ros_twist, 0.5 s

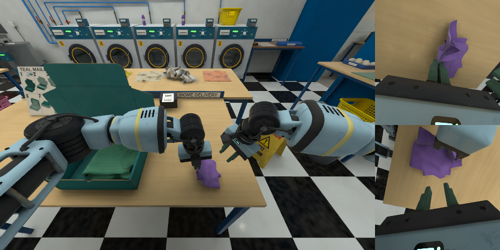R 474 -151 102, 10 25 -96, 80 55 23, 31. L 455 -39 56, 1 -13 -99, 6 -99 13, 3. Base. Head 0 42. Camera 191 0 514, 74 0 -67, 0 -100 0

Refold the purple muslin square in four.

right_twist: {linear: {x: 0.000, y: 0.000, z: 0.000}, angular: {x: 0.00, y: 0.00, z: 0.00}}
right_gripper: {position: 0.031}
left_twist: {linear: {x: 0.001, y: 0.001, z: 0.038}, angular: {x: 0.05, y: 0.02, z: 0.02}}
left_gripper: {position: 0.005}
cmd_vel: {linear: {x: 0.000, y: 0.000}, angular: {z: 0.000}}
head: {pan: 0.00, tilt: 0.00}
